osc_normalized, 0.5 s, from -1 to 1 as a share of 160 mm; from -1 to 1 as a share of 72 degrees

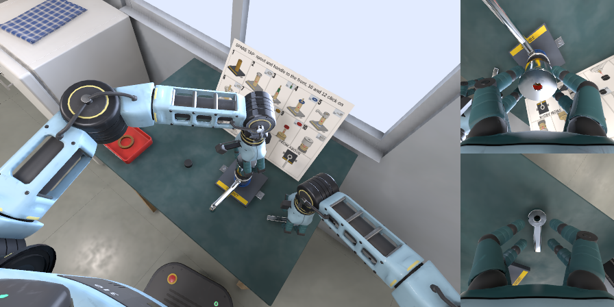R 455 -212 39, 0 0 -100, -95 -30 0, 36, tips 18 -26 131, 19 26 132, -19 25 131, -19 -26 131. L 511 -29 147, 0 0 -100, 73 68 0, 40, tips 19 28 131, 19 -28 131, -19 -26 131, -19 27 131. Base. Camera 193 -96 757, 46 17 -87, 43 -90 5

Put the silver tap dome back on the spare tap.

[0.000, 0.000, 0.000, 0.000, 0.000, 0.000, 0.35, 0.000, 0.000, 0.000, 0.000, 0.000, 0.000, 0.000, 0.000, 0.000, 0.000, 0.000, 0.000, -0.001, -0.001, -0.029, 0.000, 0.000, 0.000, 0.55, 0.000, 0.000, 0.000, 0.000, 0.000, 0.000, 0.000, 0.000, 0.000, 0.000, 0.000, 0.000, 0.000, 0.000, 0.000]
